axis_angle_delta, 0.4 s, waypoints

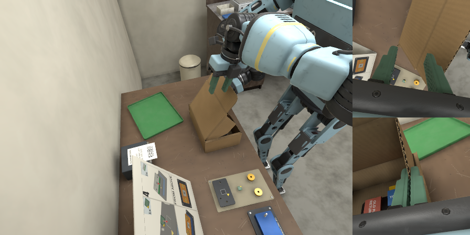R 412 -101 931, 94 -1 -35, -3 -100 -4, 2. L 450 54 1082, 24 -6 -97, -96 -16 -23, 42. Base. Camera 643 529 1505, -5 -67 -74, -97 19 -11

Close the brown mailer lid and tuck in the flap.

right position: 0.1 0.0 0.0; rotation: 0.30 0.87 -0.38 0.4; gripper: 0.0
left position: 1.2 -2.1 -2.4; rotation: 0.48 0.30 -0.82 11.0; gripper: 4.3
base: 0.0 0.0 0.0
